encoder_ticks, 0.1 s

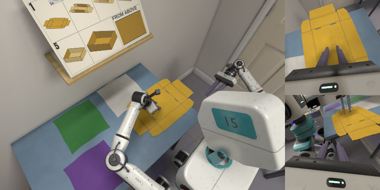R joints -42 63 58 94 -45 110 -57, 260 -416 51, 7 88 -47, 86 -29 -42, 36. L joints 88 10 -80 79 -76 72 -38, 460 -127 36, -10 -52 -85, -97 25 -3, 32. Torso joints 189. Base. Camera 183 332 969, 36 -41 -84, -73 -69 2
1570,2761,2711,3114,1533,3296,1400,36,3051,2164,1141,2946,1184,2871,1615,32,189,0,0,2048

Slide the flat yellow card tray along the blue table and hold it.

1554,2746,2705,3095,1559,3294,1455,32,3042,2166,1135,2959,1168,2837,1674,32,189,0,0,2048
